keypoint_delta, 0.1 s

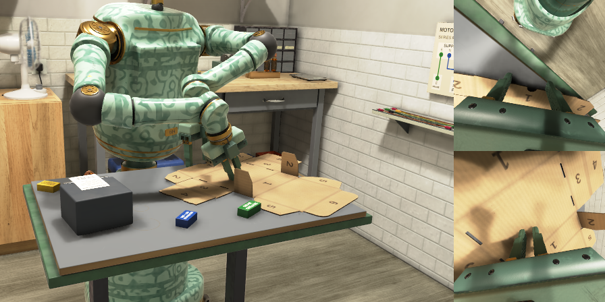R 40 419 1249, 34 89 30, 77 -45 45, 15. L -69 421 1371, 5 100 4, 58 -6 82, 70. Base. Camera 453, 1 27 96, 100 -4 0

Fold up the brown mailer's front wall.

R502517500494502500501498504 L488495500536490494531500487 B500500500
